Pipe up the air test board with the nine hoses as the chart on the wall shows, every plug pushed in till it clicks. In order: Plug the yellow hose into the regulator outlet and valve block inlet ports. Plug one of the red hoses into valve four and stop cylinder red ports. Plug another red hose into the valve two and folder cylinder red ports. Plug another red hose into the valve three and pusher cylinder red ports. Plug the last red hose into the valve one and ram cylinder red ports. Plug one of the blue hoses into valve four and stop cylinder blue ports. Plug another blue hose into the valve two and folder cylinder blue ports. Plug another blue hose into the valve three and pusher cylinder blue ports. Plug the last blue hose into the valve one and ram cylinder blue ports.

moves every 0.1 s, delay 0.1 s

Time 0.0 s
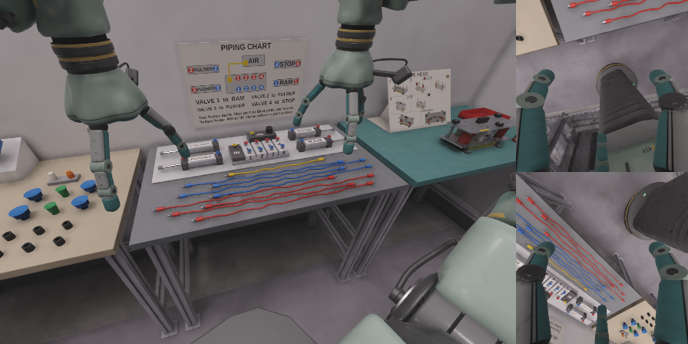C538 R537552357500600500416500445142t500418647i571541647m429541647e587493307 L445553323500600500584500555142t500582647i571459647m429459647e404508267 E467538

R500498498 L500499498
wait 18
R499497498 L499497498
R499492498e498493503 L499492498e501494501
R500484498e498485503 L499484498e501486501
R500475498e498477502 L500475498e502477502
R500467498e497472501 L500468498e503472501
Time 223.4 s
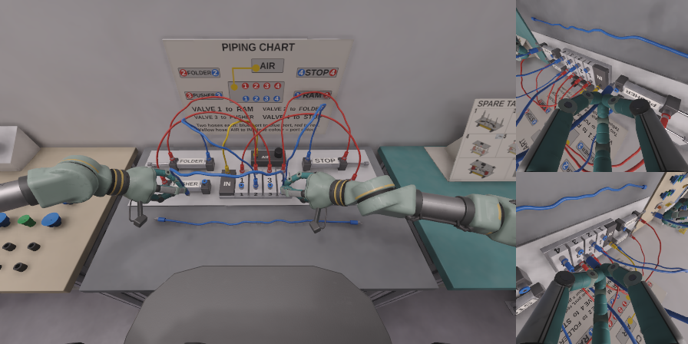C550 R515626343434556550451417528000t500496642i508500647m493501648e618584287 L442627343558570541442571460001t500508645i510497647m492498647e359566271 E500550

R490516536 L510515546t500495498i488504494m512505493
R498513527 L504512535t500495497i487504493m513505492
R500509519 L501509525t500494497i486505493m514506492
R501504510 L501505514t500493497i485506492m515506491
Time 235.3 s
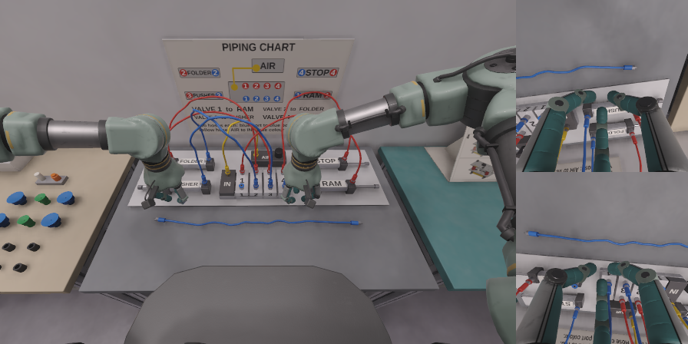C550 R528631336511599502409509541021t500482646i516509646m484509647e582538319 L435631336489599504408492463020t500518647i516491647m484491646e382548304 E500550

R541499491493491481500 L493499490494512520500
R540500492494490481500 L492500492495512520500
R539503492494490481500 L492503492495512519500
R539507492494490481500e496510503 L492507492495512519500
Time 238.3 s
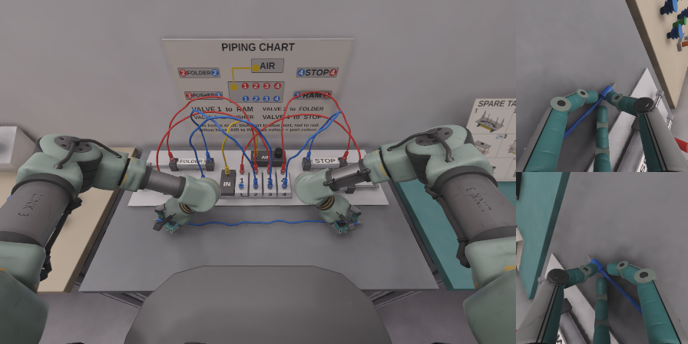C550 R570663334567574496426567504013t500485646i514507646m487506646e580572319 L421663336433574509427433509011t500513647i513494646m487494646e408575316 E500550

R500502499t500504500i497500501m504499501 L500502498t500499500i496501501m503501501
Rt500499500i497500501m504500501 Li496501501m503501501
R500499498i497500501m504499501 L500500498t500500499i495501500m504501500
R501494498i496500501m505499500 L499494499i494501500m505501500
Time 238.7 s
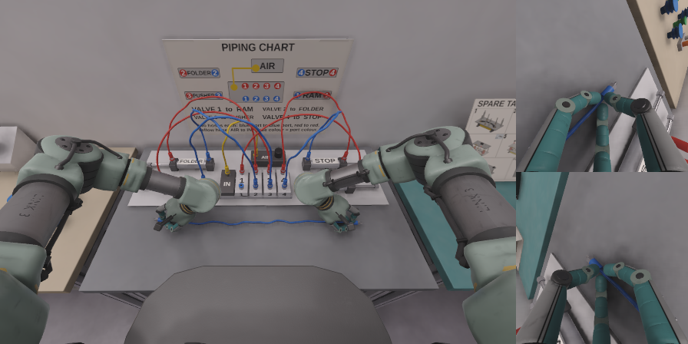C550 R570664334567574497426567504008t500486647i511504646m491503647e579572319 L421663336433574509427433509007t500513648i510496647m490496647e408575317 E500550

R501486498500500501500i495500501m506499500 L500486499499500499500i494502500m506502500
R499476499500500503500i494499500m507498499 L501476499499500497500i497500499
R497468499500500506500i493497499m508496498 L503468498499500494500
R495464499501500508500m505498498 L504465497499500492500t500494497i487506493m511506493
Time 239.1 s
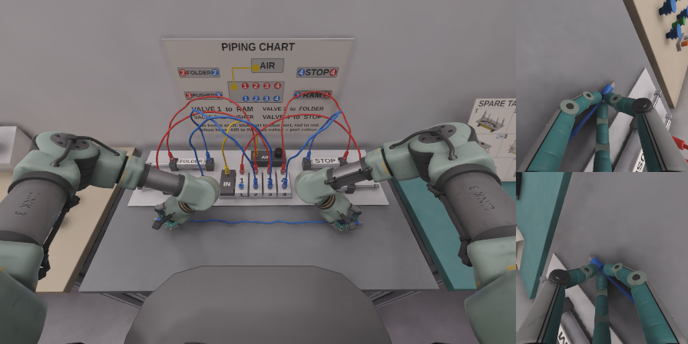C551 R570659333565576497424565504007t500485647i510505649m492504649e582567318 L421659336435575508425434510005t500512646i510496649m491496649e405570316 E500550

R495466499501500509500t500507497i488494493m513494492 L505466497499500491500t500484492i474512483m522512484
R495472499501500509500t500502500i494499497m506498497 L505472498499500491500t500476485i464518470m532517471
R496480499500500507500t500504501 L505479499499500492500t500480487
R497488499t500503499i488496494m512496494 Lt500481487m533515472
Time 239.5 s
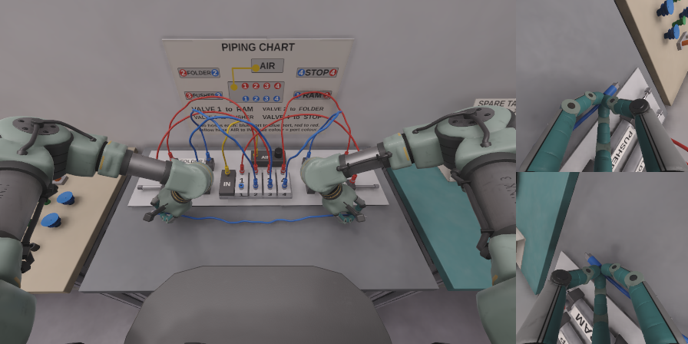C550 R568650334558581498419558504003t500489645i509502648m492501648e587560318 L423650335442581508420441510000t500506644i507500647m493499647e400563316 E500550

R498494499500500502500t500504498i486495494m514495493 Lt500481487i466516470m533516471
Rt500504497 Lt500480486i465517468m534516469
Li464517467m535517468
Rt500504498i486495493m515495492 Lt500479485i463518466m535517467
